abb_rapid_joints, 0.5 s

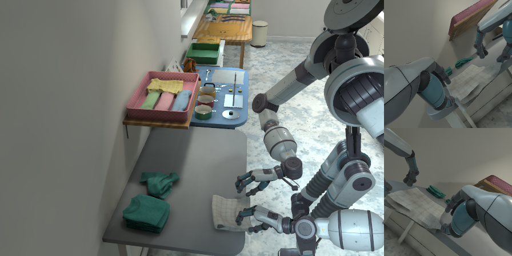R joints 52 20 -112 114 -47 -93 98, 392 145 783, 60 15 -78, 76 20 62, 37, tips 21 29 153, 30 86 155, 6 87 154. L joints -34 33 7 120 -10 3 37, 379 341 783, 60 -13 -79, -77 19 -61, 39, tips 21 -28 153, 30 -88 154, 6 -88 155. Torso joints 537. Base. Camera 456 1285 1892, 13 -82 -56, -99 -15 -1
T_ROB_R: MoveAbsJ [51.8,20.2,-111.9,114.1,-46.6,-92.7,98.3], vmax, fine, tool0;
T_ROB_R: g_MoveTo 36.6;
T_ROB_R: Set_thumb [21.4,29.5,153.4];
T_ROB_R: Set_index [29.9,86.3,154.8];
T_ROB_R: Set_middle [5.7,86.8,154.3];
T_ROB_L: MoveAbsJ [-34.0,32.9,7.2,120.4,-10.4,3.3,37.4], vmax, fine, tool0;
T_ROB_L: g_MoveTo 39.3;
T_ROB_L: Set_thumb [21.4,-28.1,153.2];
T_ROB_L: Set_index [30.0,-87.6,154.4];
T_ROB_L: Set_middle [5.8,-87.9,154.6];
Set_torso [537.1];
Set_base [0.0,0.0,0.0];

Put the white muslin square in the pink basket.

T_ROB_R: MoveAbsJ [50.2,20.4,-114.3,113.4,-53.5,-94.7,99.7], vmax, fine, tool0;
T_ROB_R: g_MoveTo 56.5;
T_ROB_R: Set_thumb [21.4,19.8,153.4];
T_ROB_R: Set_index [29.9,95.9,154.8];
T_ROB_R: Set_middle [5.7,96.0,154.3];
T_ROB_L: MoveAbsJ [-35.9,28.6,9.7,118.4,-10.9,11.9,35.9], vmax, fine, tool0;
T_ROB_L: g_MoveTo 56.0;
T_ROB_L: Set_thumb [21.3,-20.4,153.2];
T_ROB_L: Set_index [30.0,-95.5,154.5];
T_ROB_L: Set_middle [5.8,-96.4,154.6];
Set_base [0.2,0.0,0.0];
